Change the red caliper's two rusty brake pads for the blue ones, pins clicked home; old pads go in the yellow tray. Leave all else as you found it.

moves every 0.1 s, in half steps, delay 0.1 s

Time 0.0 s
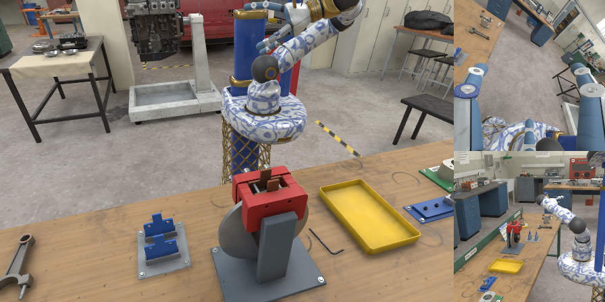C535 R519543459408539503497486599142t500418647i571541647m429541647e606541530

hold
B499498500
B497491501
B493482502
B490474504
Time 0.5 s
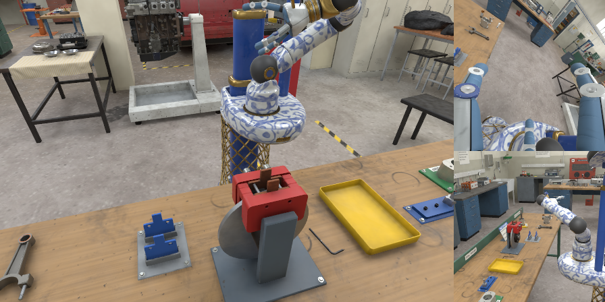C535 R516543459408539502497486599142t500418647i571541647m429541647e602541531

B487467505
B485461505
B484457505
B483454506
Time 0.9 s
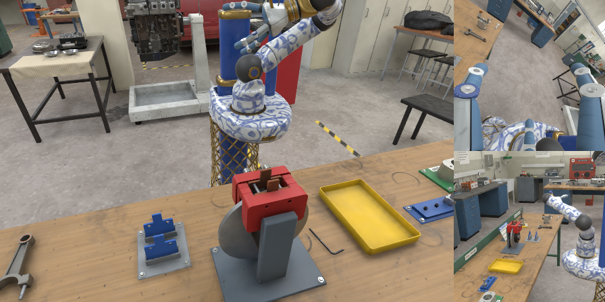C535 R499543461408539501495486599142t500418647i571541647m429541647e584541534

B482452506
B482453506
B483455506
B485460506
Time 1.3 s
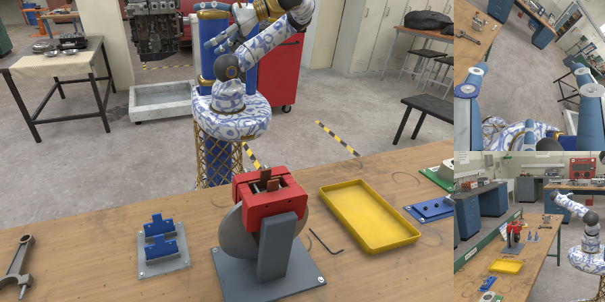C535 R480543463408539499494486599142t500418647i571541647m429541647e567541537

B487465505
B489471503
B491478502
B494486502
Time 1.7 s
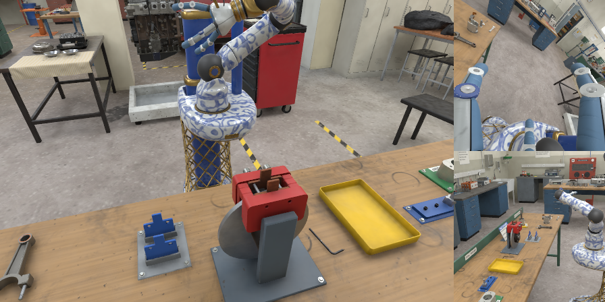C535 R465543464408539498492486599142t500418647i571541647m429541647e548541540

hold
hold
B500500500
hold
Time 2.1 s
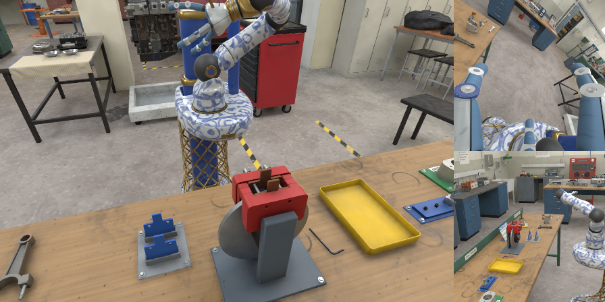C535 R464543464408539498492486599142t500418647i571541647m429541647e547541540

hold
hold
hold
hold
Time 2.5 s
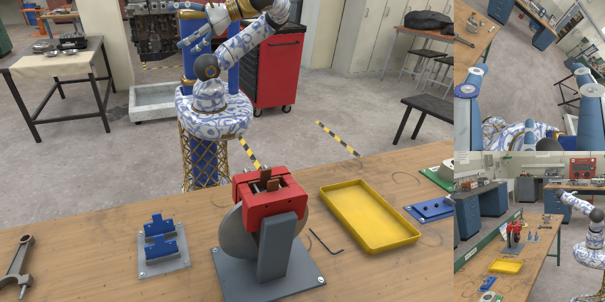C535 R464543464408539498492486599142t500418647i571541647m429541647e546541540

R501500498t500503500i498499500m502499500
R501500496t500508500i493496500m507496500
Rt500512500i490494500m510494500
Rt500511500i491495500m509495500
Rt500508500i491495500m509495500
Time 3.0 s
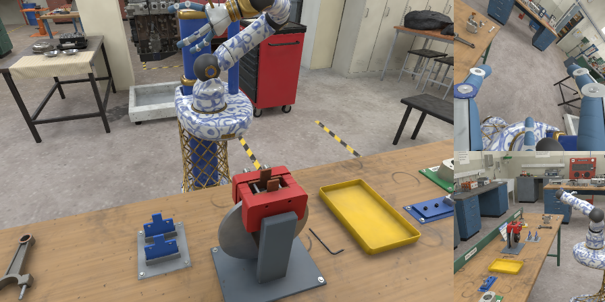C535 R464543464408539498492486599128t500428647i562536647m438536647e547541540

Rt500506500i491495500m509495500
Rt500505500i491495500m509495500
Rt500505500i491495500m509495500
R496500501501500498500t500506500i491495500m509495500
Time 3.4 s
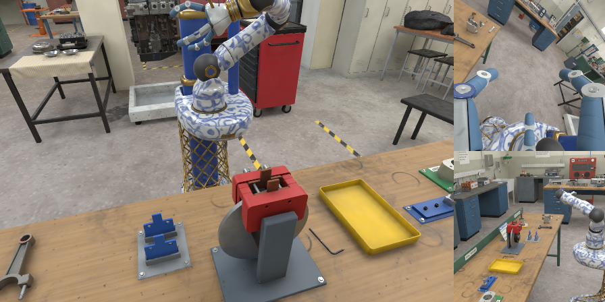C535 R464543464408539498492486599109t500436647i553531647m447531647e547541540

R491502503504498493500t500507500i491494500m509494500
R482504505510498486500t500508500i490494500m510494500
R474508509515496479500t500508500i490494500m510494500
R467514511516494474500t500508500i490494500m510494500e453444509
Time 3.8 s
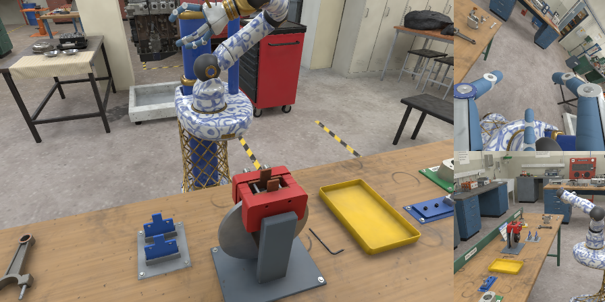C535 R462544465410544499490483598087t500444647i543524647m457524647e544538540

R463520512519492470500t500508500i489494500m511494500e441436508
R457528512525490466500t500509500i489494500m511494500e431430500
R453538511531488459500t500512499i488494499m511494499e418426494
R451548510532486455500t500512499i488493499m512493499e408426487
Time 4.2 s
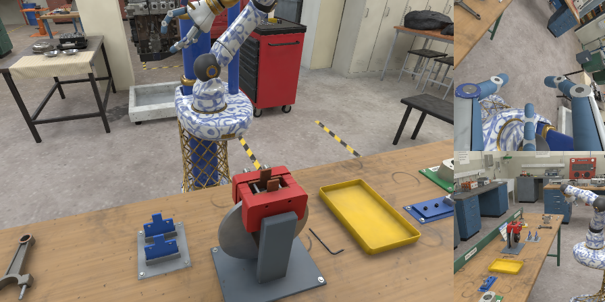C535 R453551468425566503477470592058t500455647i529517647m471517647e527520541

R454558501535476452500t500512500i495497500m505497500e395430481
R466562459533440458500t500512500i496497500m504498500e391440488
R491554405519400472500t500511500i497498500m503498500
R521542373504378487500t500503499i495497498m505497498
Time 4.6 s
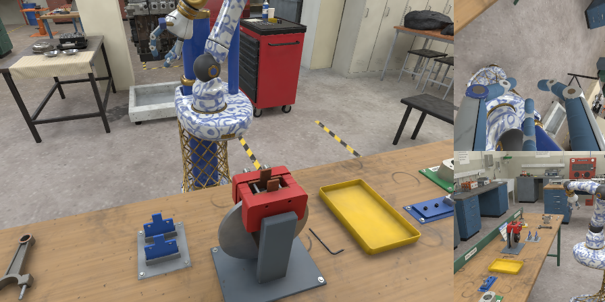C535 R446564462449586501438462568036t500471647i521512647m479512647e504507538

R545534363495374496500t500513495i480489490m521488490
R559528363491376503500t500503500i499500500m501500500
R571524373486382512500i504502502e430484483
R580520384482390520500t500499501i503502502m497502502e438486477
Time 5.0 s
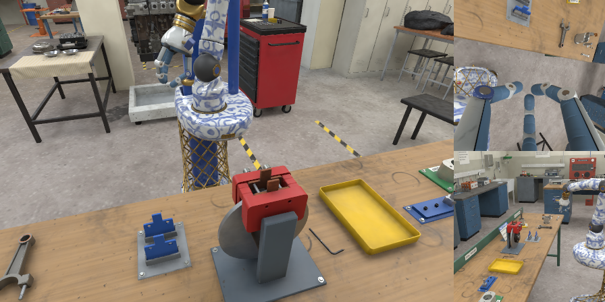C535 R455571435466587464407464500011t500480644i509505642m491505642e492504537

R588518395478396525500t500500501i505503502m495503502e449490468
R589516410475408528500e460494465
R589512424474418532500
R585508438471426533500
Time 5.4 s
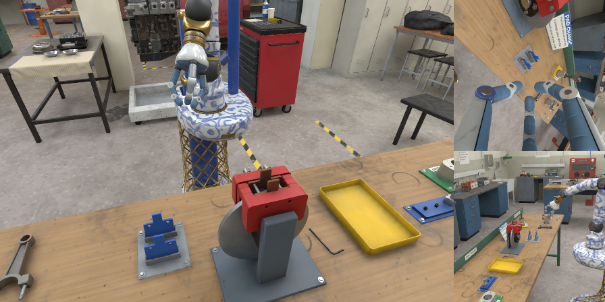C535 R473576412491577436438445443024t500478646i517510646m483510646e480501529

R577508450472436531500
R570506460474448530500
R562504468475458528500
R553502476479466523500
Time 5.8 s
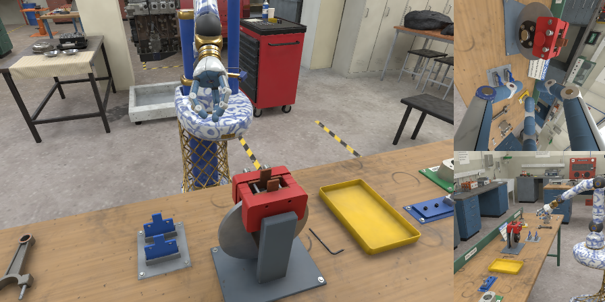C535 R492578399509562422489423437027t500478646i518511646m482511646e478501518

R540500485484474518500
R528500490488482513500
R516500496492492506500
hold
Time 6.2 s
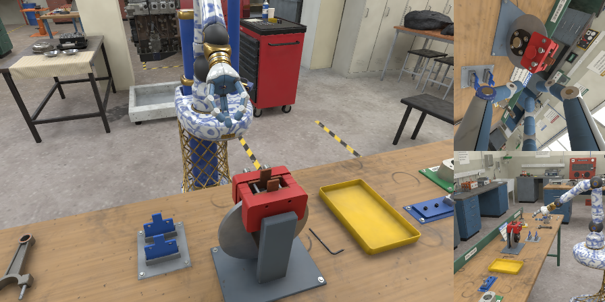C535 R500579396516555418510416446027t500478646i518511646m482511646e478501515

hold
R502500501500500500500
hold
R501502498
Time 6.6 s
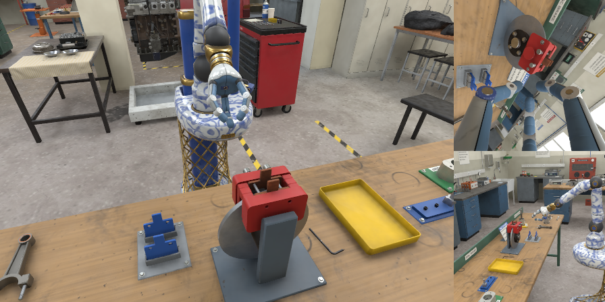C535 R500579396516554417510416447027t500478646i518511646m482511646e478501515

R501508490496498499500
R503516482488496497500
R509532469481494494500
R513544458473494494500
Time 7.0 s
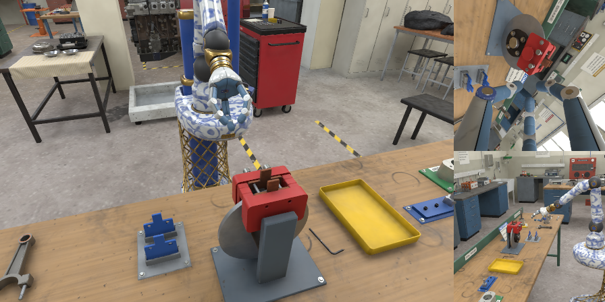C535 R501581393518549415510413452027t500479646i518511646m482511646e478502508

R513550450469492493500
R513552448467492492500
R515550448469492493500
R515544450471492493500
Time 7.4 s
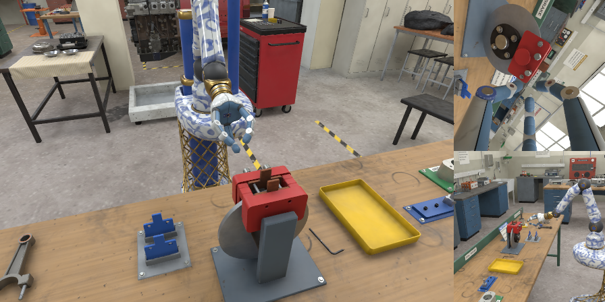C535 R504590383524531408507405470027t500479646i518511646m482511646e478507491

R513532456479494494500
R512520460488498497500
R511508462
R510502465498500499500t500503500i498498500m502498500
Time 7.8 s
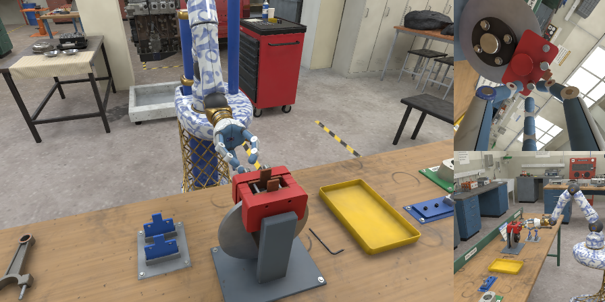C535 R507597372529515405504401486027t500479646i518511646m482511646e478518471

R507498475t500505500i496498500m504497500
R504498487i496498500
R502498494t500505500i496498500m504498500
Rt500505500i496497500m504498500
